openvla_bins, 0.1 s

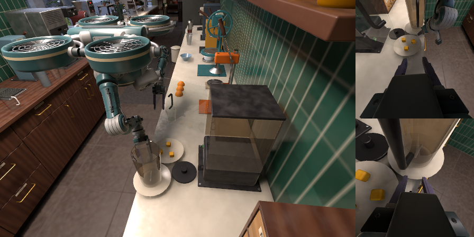R -166 233 941, 28 96 -5, -93 26 -28, 40. L -117 -68 1086, 3 96 -26, -100 3 0, 42. Camera 798, -3 -78 -63

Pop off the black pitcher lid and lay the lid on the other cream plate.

130 131 124 128 128 128 126 128 128 128 128 128 128 133
